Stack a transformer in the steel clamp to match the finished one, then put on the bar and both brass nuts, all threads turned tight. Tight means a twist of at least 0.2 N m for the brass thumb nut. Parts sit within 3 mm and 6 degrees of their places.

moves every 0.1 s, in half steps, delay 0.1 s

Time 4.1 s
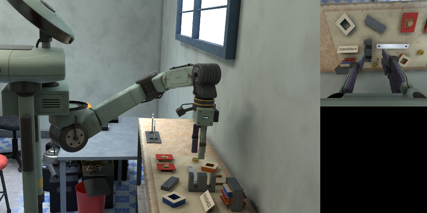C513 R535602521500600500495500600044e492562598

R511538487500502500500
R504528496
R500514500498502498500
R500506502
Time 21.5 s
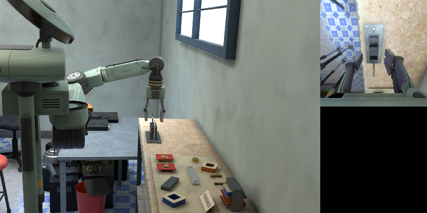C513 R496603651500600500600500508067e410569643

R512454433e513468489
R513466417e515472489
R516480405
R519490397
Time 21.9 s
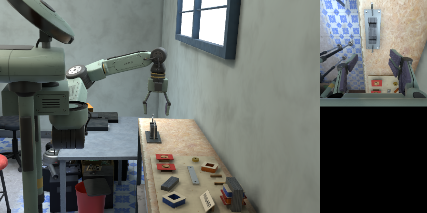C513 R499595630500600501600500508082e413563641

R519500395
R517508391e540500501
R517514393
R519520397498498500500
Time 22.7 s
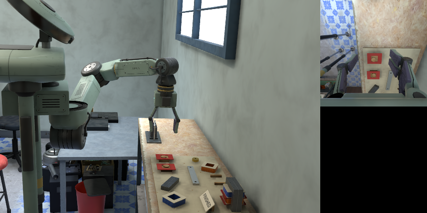C513 R506604589500600501600500509082e433561639

R510562453e540528505
R504558472e520518504
R501544486
R500528496
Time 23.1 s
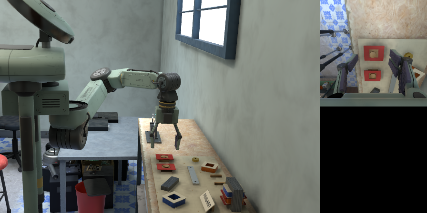C513 R507617581500600500600500509082e440566640

R500516500
R500508500
R500504500
hold
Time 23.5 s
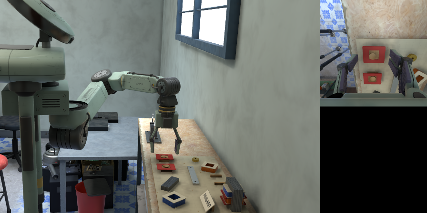C513 R507619581500600500600500509082e440567641

hold
hold
R502512496
R502522494
R500524496
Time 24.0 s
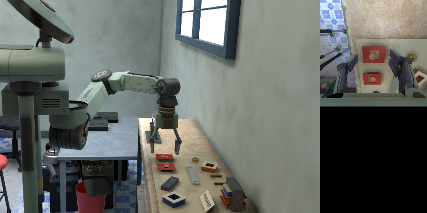C513 R507621581500600500600500509082e441568641

R500518500
hold
R500502500
R500500498500502500481
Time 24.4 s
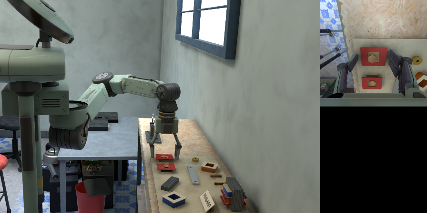C513 R507624580500600500600500509082e441570641

hold
R500500500500500500500
hold
hold
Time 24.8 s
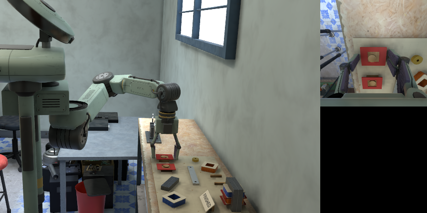C513 R507624580500600500600500508065e441570641

hold
R500498500
R500486500500500500497e496488496
R500470502e495482494
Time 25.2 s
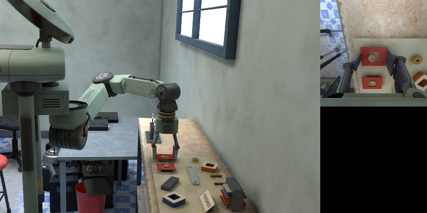C513 R507623580500600500600500508065e441569641

R499450510e488480495
R496434522e482478495
R493432538e472484500
R491438555e464490503
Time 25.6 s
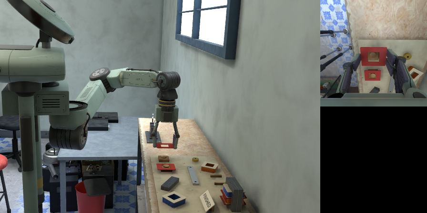C513 R506610585500600500600500508065e436565640

R490446575e457498506
R487454587e453506508
R484464593e455514510
R484472599e457514508
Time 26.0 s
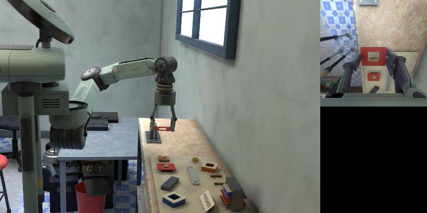C513 R504599603500600499600500508065e427566642

R483480605e455510506
R483486605e450488496
R483492605e454488494
R483498605e468502499
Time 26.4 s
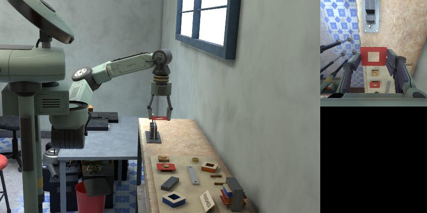C513 R500596626500600499600500508065e417566642

R483508601e477518506
R486518595e476504500
R487532581e474496496
R488542567e480506500
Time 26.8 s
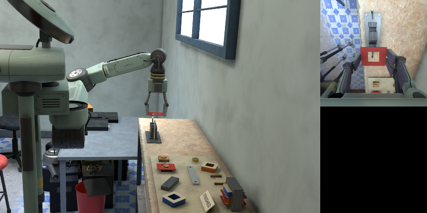C513 R496599647500600499600500508065e411567642

R494550546e487522507
R497552530e489526507
R499542514
R500528504
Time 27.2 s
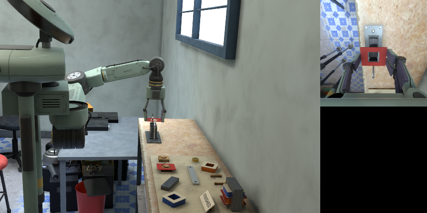C513 R495610654500600500600500508065e409572644

R500516500
hold
R500502500
hold
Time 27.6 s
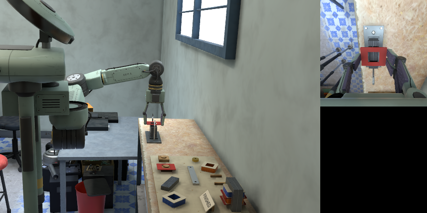C513 R495612654500600500600500508065e409573644

hold
R500502498500502500500
R500504498
R500504500
R500504500
R500506500
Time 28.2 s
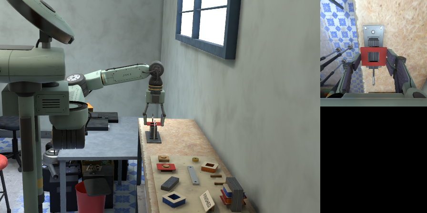C513 R495613654500600500600500507065e408574644

R500506500
R500506500
R500506500
R500508500
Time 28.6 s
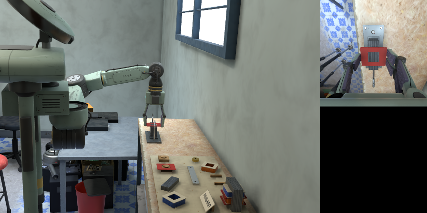C513 R495614654500600500600500508065e408575644

R500508500
R500510500
R500512500
R498512500
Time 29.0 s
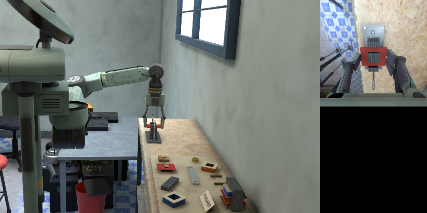C513 R495616654500600500600500508065e408576645

R498512500
R500510500
R502510500e496498500
R500510500
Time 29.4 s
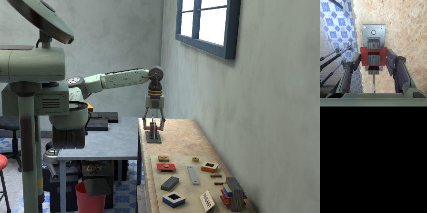C513 R495619654500600500600500508065e408577645

R500512500
R500512500
R500510500
R500510500
